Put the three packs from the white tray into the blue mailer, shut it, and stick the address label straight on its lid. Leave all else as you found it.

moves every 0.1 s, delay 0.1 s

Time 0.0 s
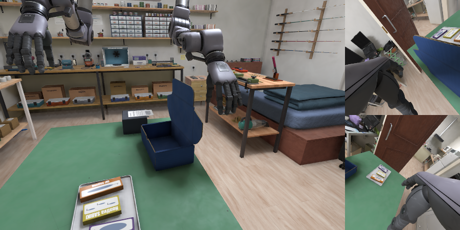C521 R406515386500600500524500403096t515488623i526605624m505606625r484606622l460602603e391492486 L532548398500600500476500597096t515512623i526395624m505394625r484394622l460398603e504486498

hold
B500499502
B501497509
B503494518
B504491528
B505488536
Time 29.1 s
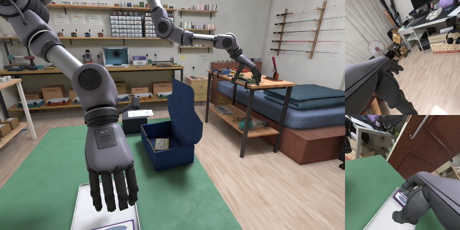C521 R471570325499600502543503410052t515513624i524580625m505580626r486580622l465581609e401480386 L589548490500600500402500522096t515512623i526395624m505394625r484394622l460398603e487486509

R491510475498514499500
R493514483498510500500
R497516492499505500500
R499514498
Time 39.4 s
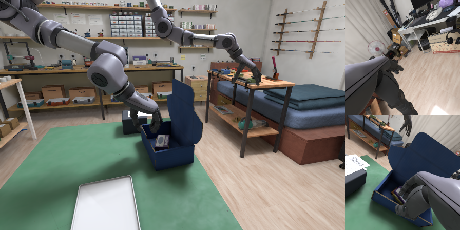C521 R473567394497599510594499535022t515530624i522566625m505566625r488566622l468567609e386479400 L589548490500600500402500522096t515512623i526395624m505394625r484394622l460398603e487486509

R500521500t501506499i500497500m500498500
R500516500t500499500i500500501m500499500
R500509500t500500501i500501500
Rt499496501i500501500m500501500
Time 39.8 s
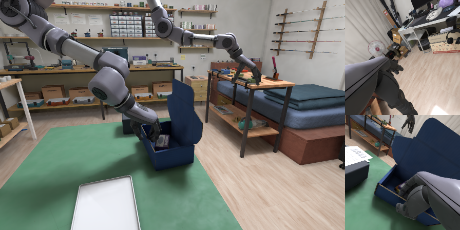C521 R473575394497599510594500535018t515531623i522565625m505565625r488566622l468567609e390482402 L589548490500600500402500521096t515512623i526395624m505394625r484394622l460398603e487486509

Rt500498501
R500500500
Rt500501500i500499500m500498500r500498500l500498500
Rt500505500i500496500m500495500r500495500l501495500
Rl501495500
Rt500505500i500496500m500495500r500495500l501495500
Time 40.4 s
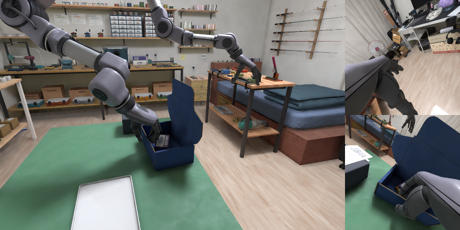C521 R473576394497599510594500535018t515530624i522564625m505563625r488564622l468564609e390482402 L589548490500600500402500522096t515512623i526395624m505394625r484394622l460398603e487486509

Rt500504500i500496500m500495500r500495500l501494500
Rt500504500i500496500m500495500r500495500l501494500
Rt500504500i500495500m500495500r500495500l501494500
Rt500505500i500495500m500495500r500495500l501495500
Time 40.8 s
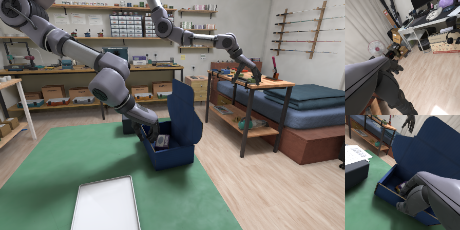C521 R473576394497599510594500535007t515536624i521559625m505557625r488557622l470557610e390482402 L589548490500600500402500522096t515512623i526395624m505394625r484394622l460398603e487486509

Rt500505500i500495500m500497500r500495500
Rt500501500i500495500m500501500
Rt501506498i500498499m500498499r500498499l501497500
Rt502515494i500495497m500495498r500497499l500498499
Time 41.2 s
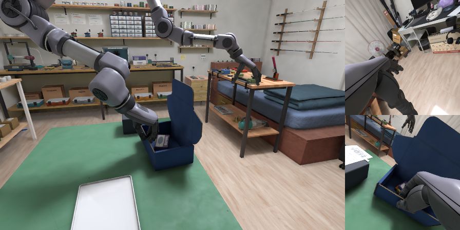C521 R473576394497599510594500535001t515538625i521554626m505554626r489553622l471553610e390482402 L589548490500600500402500521096t515512623i526395624m505394625r484394622l460398603e487486509

Rt503523490i499491495m500493497r500496498l500497499
Rt503523490i499490496l500497499
Rt502521491i499489496m500493497l500499500
Ri499488495
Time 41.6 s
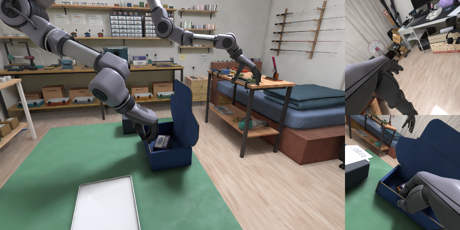C521 R473576394497599510594500535000t515541624i521554625m505553625r489552622l471551609e390482402 L589548490500600500402500522096t515512623i526395624m505394625r484394622l460398603e487486509

hold
Rm500494497l500499500
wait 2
R500500501500504500500
R501500501500508500500
R501500502500511500500
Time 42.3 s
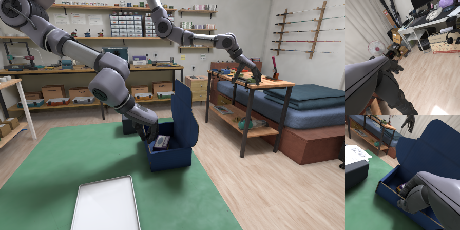C521 R473576394497599510594500533000t515541624i521553625m505553625r489552621l471550609e390482403 L589548490500600500402500522096t515512623i526395624m505394625r484394622l460398603e487486509

R502500502500513500500
R502500503500515500500
R503500503500516500500
R503500503500516500500
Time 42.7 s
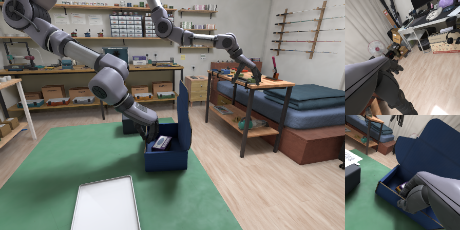C521 R474576395499599511599500514000t515541624i521553625m505553625r489552622l471550609e388483409 L589548490500600500402500522096t515512623i526395624m505394625r484394622l460398603e487486509

R504500502500516500500
R504500502500515500500
R504500502499515500500
R504500501499515500500
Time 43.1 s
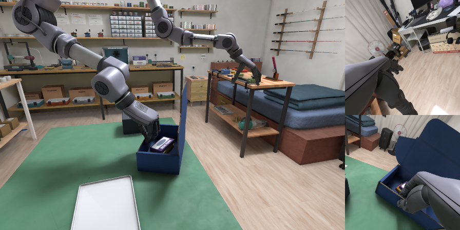C521 R476576396501599511600500491000t515541624i521553625m505553625r489552622l471550609e388484417 L589548490500600500402500521096t515512623i526395624m505394625r484394622l460398603e487486509

R505500501500516500500
R506500501500516500500i499490496r500498499l500498499
R506500501500516500500
R507500500500515500500
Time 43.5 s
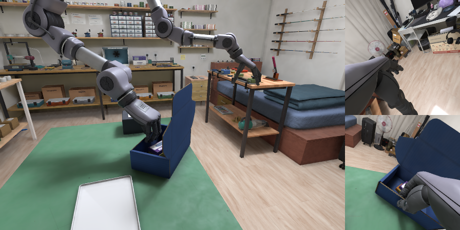C521 R478576397504599510595500468000t515541624i521553625m505553625r489552622l471550609e390486425 L589548490500600500402500521096t515512623i526395624m505394625r484394622l460398603e487486509

R507500500500515500500
R508500500500516500500
R508500500500516500500
R508500498499516500500
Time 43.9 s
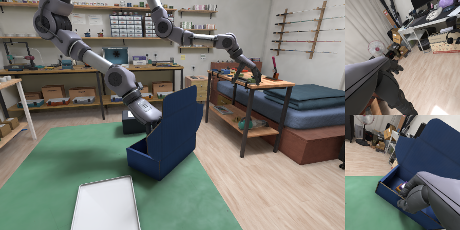C521 R481576397506599510585500448000t515541624i521554625m505553625r489552621l471550609e393487431 L589548490500600500402500521096t515512623i526395624m505394625r484394622l460398603e487486509

R508500498499516500500
R508499498500515500500
R508500497500515500500
R507500497500513500500
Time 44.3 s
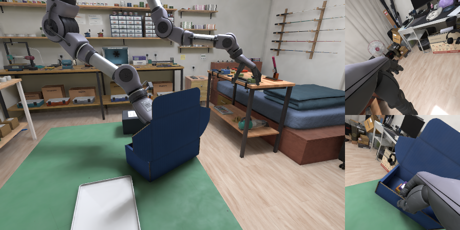C521 R485576396508599508571500430000t515541624i521554625m505553625r489552621l471550609e397489435 L589548490500600500402500521096t515512623i526395624m505394625r484394622l460398603e487486509

R505500499500510500500
R503499499
hold
hold
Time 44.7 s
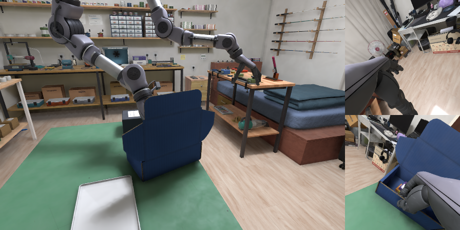C521 R487576395509599507560500420000t515541624i521554625m505553625r489552621l471550609e401490437 L589548490500600500402500521096t515512623i526395624m505394625r484394622l460398603e487486509

hold
Rt502516494i499492497m500495498r500499500l500499500
Rt500505498i500497499m500498499l500499500
Rt500499500i500501500m500501500r500501500l500501500
hold
Ri500501500m500501500r500502500l500502500
R500499500t500500499i500501500m500501500
Rt500498500i500503500m500503500r500503500l499503500
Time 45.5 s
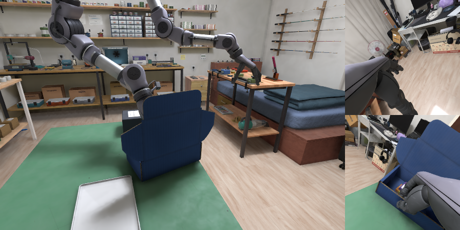C521 R487576395509599506560500420001t515539624i521555625m505554626r489553622l471550609e401490437 L589548490500600500402500522096t515512623i526395624m505394625r484394622l460398603e487486509

Rt500493500i501506500m500508500r499508500l499505500
Rt500491500i501507500m500508500r499508500l498509500
Rt500494500m500506500r499507500
Rl499507500
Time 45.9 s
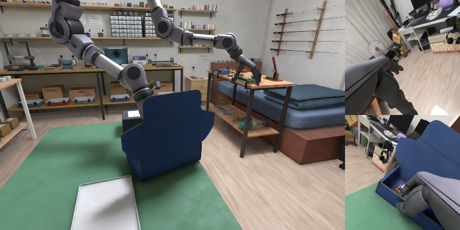C521 R487575395509599506560500420013t515533624i522561625m505561625r488560622l470556609e401490437 L589548490500600500402500522096t515512623i526395624m505394625r484394622l460398603e487486509

Rr500502500l499505500
hold
hold
Rl500501500
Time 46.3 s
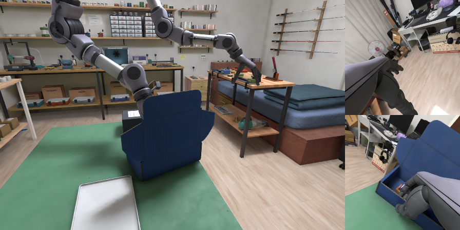C521 R487575395509599506560500420018t515530624i522563625m505563625r488564622l468564609e401490437 L589548490500600500402500522096t515512623i526395624m505394625r484394622l460398603e487486509

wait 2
R499492500t500497500i500503500m500503500r500503500l499503500 L492498508500503500500t500497501i500503501m500503500r500503500l500502501
R499482500t500493500i501507500m500507500r499507500l499507500 L483496517500506500500t500494501i499506501m500507500r501507500l501505502
R494473503t500490500i501510500m500510500r499510500l498509500 L473496527500508500500t500491501i499509501m500510500r501509500l501507503
R490468504t500489500i501511500m500511500r499511500l498510500 L469494531500510500500t500496500i500505500m500505500r500505500l501505503
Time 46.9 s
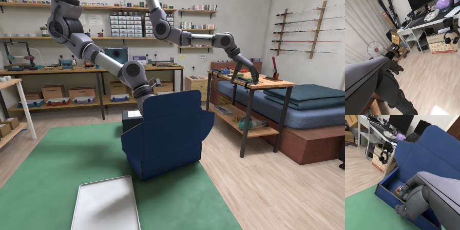C521 R487572395509599506560500420024t515527624i522566625m505566625r487567622l468567609e399489438 L586547494500600500403500526096t515509624i526398625m505397625r484397622l461401604e483489512

R485468505 L466493534500511500500t500496500i500503500m500504500r500504500
R484473506l499504500 L468493533500511501500t500492501i500503500
R488481504 L473494528500509501500t500498500i500501500r500501500
R493489502 L479495522500507500500r500501500
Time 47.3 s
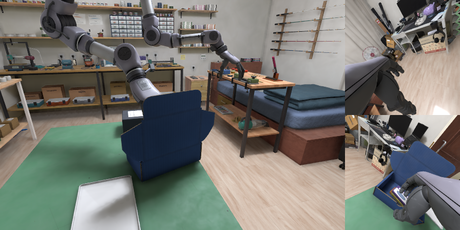C521 R481559397509599507560500420045t515517624i523577625m505577625r487577622l466577609e391484443 L572544507500600500408500540082t515501625i525404626m505404625r485404622l462405607e470494524

R497496501 L489498511
L496500504
hold
hold
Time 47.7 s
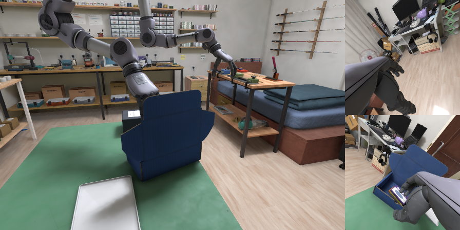C521 R479556398509599506560500420045t515517624i523577625m505577625r486577622l466578609e389483444 L566543513501600500411501546082t515502624i525405626m505404625r485404622l462406607e465496530

hold
B502499494
B504497484
B507495473
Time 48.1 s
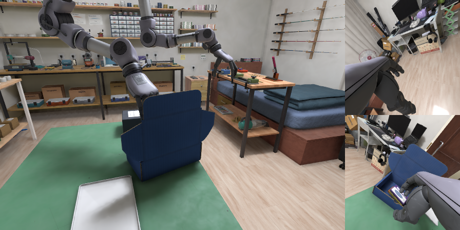C521 R479556397509599506559500420045t515517624i523577625m505577625r486577622l466578609e389483444 L567543512500600500412500547082t515502624i525405626m505404625r485405622l462406607e465496530

B511494462
B514492453
B516490444
B517488437
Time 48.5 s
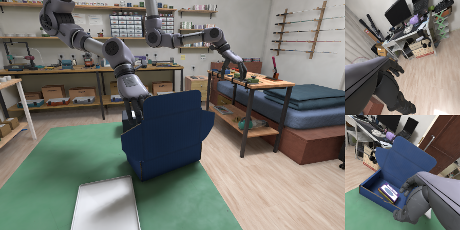C521 R472556388510599505549500413045t515517624i523577625m505577625r486577622l466578609e389483446 L574543491501600500418500557082t515502624i525405626m505404625r485405622l462406607e474496523

B519487429
B521486424
B522486422
B522486421
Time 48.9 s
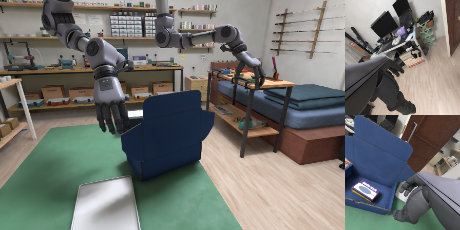C521 R458556374510599503529500404045t515517624i523577625m505577625r486577622l466578609e388483448 L579543453500600500432500573082t515502624i525405626m505404625r485405622l462406607e488496506

B521486422
B521486423
B520486427
B519487430
